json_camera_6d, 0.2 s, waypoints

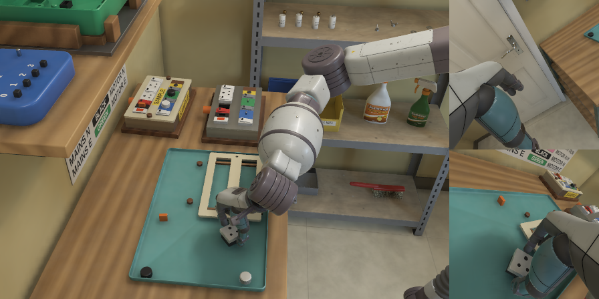R 20 208 1198, -1 78 62, -54 -53 65, 35, tips 22 20 153, 22 96 155, 9 54 93. L 144 384 581, 0 78 63, 99 8 -9, 119, tips 21 14 152, 30 -130 154, 6 -130 154. Base. Camera 953, 1 -78 -63
{"right": {"position": [0.020, 0.208, 1.198], "rotation": [-0.840, 0.331, -0.429, -0.542, -0.529, 0.653], "gripper": 0.035, "thumb": [0.022, 0.020, 0.153], "index": [0.022, 0.096, 0.155], "middle": [0.009, 0.054, 0.093]}, "left": {"position": [0.144, 0.384, 0.581], "rotation": [0.123, -0.621, 0.774, 0.992, 0.080, -0.094], "gripper": 0.119, "thumb": [0.021, 0.014, 0.152], "index": [0.030, -0.130, 0.154], "middle": [0.006, -0.130, 0.154]}, "base": [0.000, 0.000, 0.000]}

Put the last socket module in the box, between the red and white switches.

{"right": {"position": [0.020, 0.208, 1.198], "rotation": [-0.840, 0.331, -0.429, -0.542, -0.529, 0.653], "gripper": 0.028, "thumb": [0.021, 0.025, 0.153], "index": [0.022, 0.089, 0.155], "middle": [0.009, 0.054, 0.093]}, "left": {"position": [0.144, 0.384, 0.581], "rotation": [0.123, -0.621, 0.774, 0.992, 0.080, -0.094], "gripper": 0.119, "thumb": [0.021, 0.014, 0.152], "index": [0.030, -0.130, 0.154], "middle": [0.006, -0.130, 0.154]}, "base": [0.000, 0.000, 0.000]}
